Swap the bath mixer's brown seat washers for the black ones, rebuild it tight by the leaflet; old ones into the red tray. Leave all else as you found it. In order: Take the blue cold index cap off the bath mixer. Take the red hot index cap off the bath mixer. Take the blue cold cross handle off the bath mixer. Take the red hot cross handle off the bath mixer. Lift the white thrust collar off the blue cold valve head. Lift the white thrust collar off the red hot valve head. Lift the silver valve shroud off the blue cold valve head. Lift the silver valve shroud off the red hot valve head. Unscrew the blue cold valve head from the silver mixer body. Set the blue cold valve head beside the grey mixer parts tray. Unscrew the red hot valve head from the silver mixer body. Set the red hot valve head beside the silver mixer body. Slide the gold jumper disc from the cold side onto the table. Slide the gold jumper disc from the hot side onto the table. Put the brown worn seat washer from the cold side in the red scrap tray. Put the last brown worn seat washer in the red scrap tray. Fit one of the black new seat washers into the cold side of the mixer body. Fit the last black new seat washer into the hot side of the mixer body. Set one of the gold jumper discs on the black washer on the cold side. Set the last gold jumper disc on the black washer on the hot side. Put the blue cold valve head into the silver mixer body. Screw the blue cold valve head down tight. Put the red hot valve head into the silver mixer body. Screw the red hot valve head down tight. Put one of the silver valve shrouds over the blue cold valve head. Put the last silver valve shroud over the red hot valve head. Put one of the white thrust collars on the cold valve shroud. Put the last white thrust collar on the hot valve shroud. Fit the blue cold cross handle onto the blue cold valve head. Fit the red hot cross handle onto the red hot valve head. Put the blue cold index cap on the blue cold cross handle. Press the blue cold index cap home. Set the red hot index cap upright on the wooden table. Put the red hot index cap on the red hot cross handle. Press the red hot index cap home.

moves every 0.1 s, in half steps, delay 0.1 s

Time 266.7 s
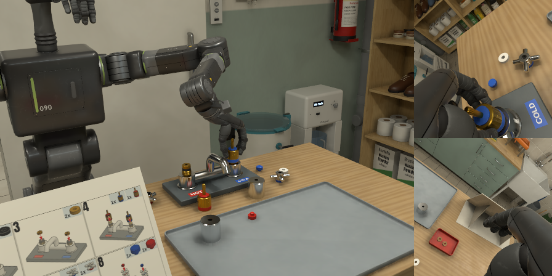C520 R429516499500600500547500411096t515488623i521606624m504606625r487607622l472604602e350507508 L514616536500600499419500442028t515474625i524431625m506431626r490459566l478461560e503554598

L496498502502606501500r500500497l501500497
L496496502500612500500i498516496r500500497
L496496502499614502500t502473490i498517495l501500497
L497496501499612502500t501473490r499500497
L496496499499610502500l500500498
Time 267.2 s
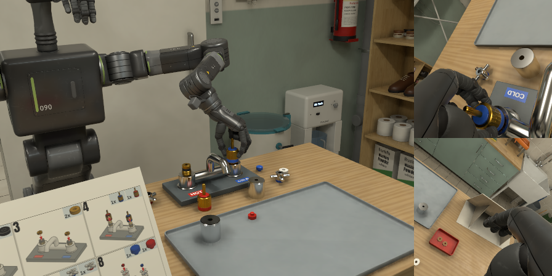C520 R429515500500600500547500411096t515488623i521606624m504606625r487607622l472604602e350507508 L514616536499600500404499530026t516473624i524431625m505432624r491460561l480461555e504557618

L496496499499608502500r500499497l500500498
L496496499497580501500
L496496499496540499500m501512496r500499498l500499498
hold
Lt498473490r499499498
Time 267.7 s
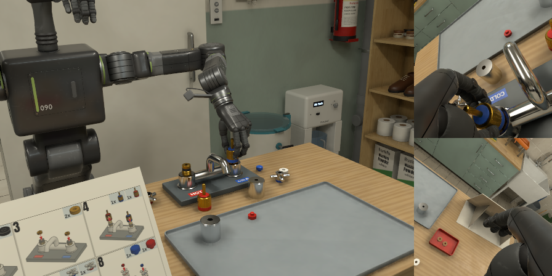C520 R429515500500600500546500411096t515488623i521606624m504606625r487607622l472604602e350507508 L514616536500600500442500581026t518473624i523431625m505433624r490459557l479460552e501563635

hold
L492496497502510501500t497473490r500499499l500499499
L492496497502538501500
L492496497502568501500t496473490r500499499l500499499
L494496498499570502500
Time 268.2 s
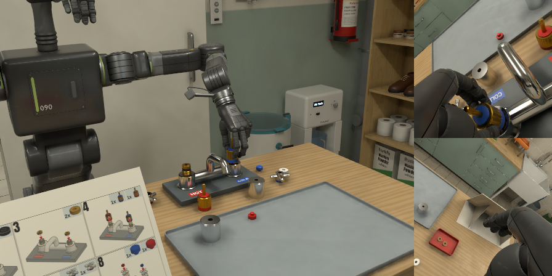C520 R429516500500600500546500411096t515488623i521606624m504606625r487607622l472604602e350507508 L514616536500600501456499590026t518473624i523431625m505433624r490458556l478459551e501563636

L492496497497540501500
L491496499497516501500t492473490
hold
hold
L494496498502536501500t491473490
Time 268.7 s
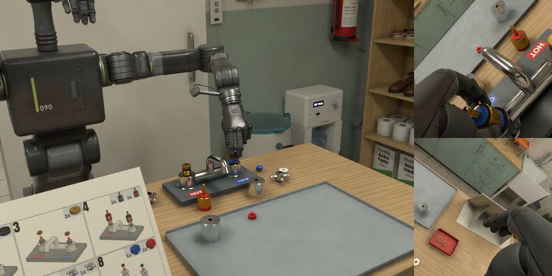C520 R429515500500600500546500411096t515488623i521606624m504606625r487607622l472604602e349507508 L514616536500600500479501598026t519473624i523432625m505433625r490457555l478459551e500564637

L496496499502568501500
L497496501499572502500t491473489i499514496
L500496500497546501500
Lt489474490i499509498m501513495
hold
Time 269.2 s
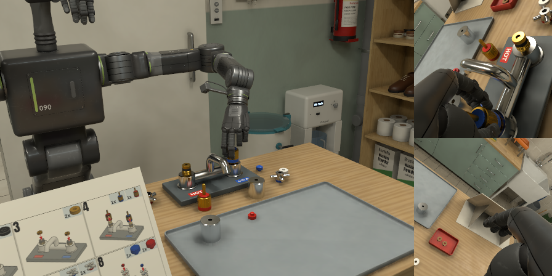C520 R428515500500600500546500411096t515488623i521606624m504606625r487607622l472604602e350507508 L512616536499600500520500598022t520471623i524438624m505432625r490457555l478459551e501563634

Lt487475490i499508498
L504496498500502500500
L504496498501520498500
L504496498501546498500t486475489
L504496498500546500500
L507494497498526499500
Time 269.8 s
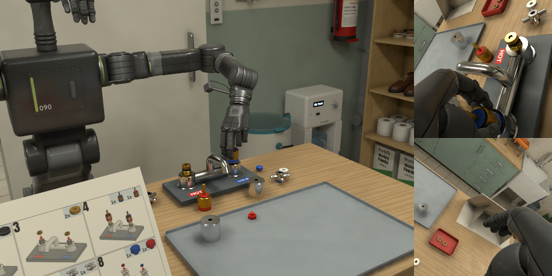C520 R428515500500600499546500411096t515488623i521606624m504606625r487607622l472604602e350507508 L512616537499600501534500594021t520471623i524438625m506431625r490457555l478459551e502563631

L509494494i499503498m500515494
hold
hold
Lt494486495i499502499m500510496
L510494492499498497500t497497499i500501500m500503499
Lt500501500i500499500m500499500
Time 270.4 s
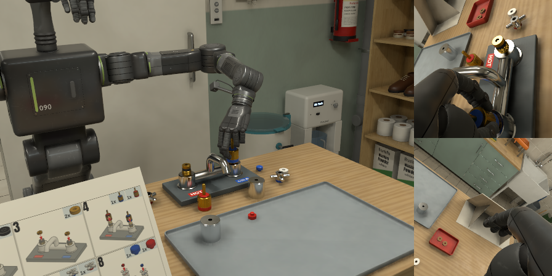C520 R428515500500600499546500411096t515488623i521606624m504606625r487607622l472604602e350507508 L512616537499600500544500590019t521469623i524440623m507431625r490457555l478459551e502563630

L509492494t498501500i500499500
L506480494t497501500i500498500m500498500
L505464496500498500500t497501500i500499500m500498500
L501440496t496506500i499493500m499493500r500501502l500501501
L497422491500494500500t494507500i499490500m499495500r500502506l501502505
